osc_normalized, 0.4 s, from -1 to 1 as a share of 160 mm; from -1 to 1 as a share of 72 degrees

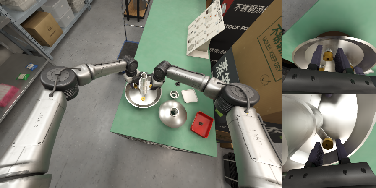R 587 -56 89, -2 19 -98, 99 11 0, 34. L 593 72 89, -16 -11 -98, 59 -81 0, 34. Base. Camera 221 4 715, 43 3 -90, 6 -100 0

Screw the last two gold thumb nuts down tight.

[0.009, 0.000, 0.001, 0.001, 0.001, 0.071, 0.28, -0.006, 0.006, 0.000, 0.001, -0.002, 0.066, 0.29, 0.000, 0.000, 0.000]
